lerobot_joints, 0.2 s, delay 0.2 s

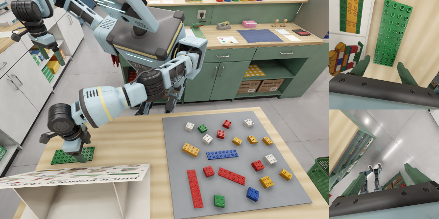R joints 13 132 37 108 131 -87 38, 434 -313 220, 0 0 -100, 0 -100 0, 110. L joints 132 1 -108 40 -70 86 -17, 667 60 34, 0 -1 -100, -81 -58 1, 76. Torso joints 334. Base. Camera 789 495 625, -60 -33 -73, -49 87 0
{"right_j1.pos": 12.5, "right_j2.pos": 132.4, "right_j3.pos": 37.4, "right_j4.pos": 107.9, "right_j5.pos": 130.8, "right_j6.pos": -87.4, "right_j7.pos": 38.1, "right_grip.pos": 100, "left_j1.pos": 131.7, "left_j2.pos": 0.5, "left_j3.pos": -108.2, "left_j4.pos": 40.4, "left_j5.pos": -69.5, "left_j6.pos": 85.8, "left_j7.pos": -16.9, "left_grip.pos": 69, "t1.pos": 334.3, "forward.pos": 0.0, "left.pos": 0.0, "turn_left.pos": 0.0}

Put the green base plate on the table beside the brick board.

{"right_j1.pos": 12.5, "right_j2.pos": 132.4, "right_j3.pos": 37.4, "right_j4.pos": 107.9, "right_j5.pos": 130.8, "right_j6.pos": -87.4, "right_j7.pos": 38.1, "right_grip.pos": 100, "left_j1.pos": 129.9, "left_j2.pos": 0.6, "left_j3.pos": -108.6, "left_j4.pos": 40.7, "left_j5.pos": -70.4, "left_j6.pos": 83.9, "left_j7.pos": -16.7, "left_grip.pos": 69, "t1.pos": 334.3, "forward.pos": -0.2, "left.pos": 0.2, "turn_left.pos": 0.0}
